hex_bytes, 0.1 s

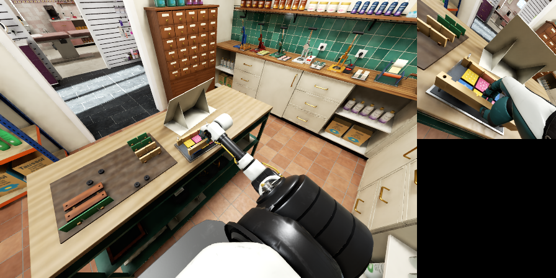R -13 601 569, -2 100 1, -62 -2 78, 11, tips 15 34 123, 24 60 125, 5 60 125, -10 43 56, -22 42 51. Base. Head -40 46. Camera 693, 0 72 69, 100 0 0

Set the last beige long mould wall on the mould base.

7FF7FE822800800800FFF800800800800800800800800800800800800800800800800800800800800
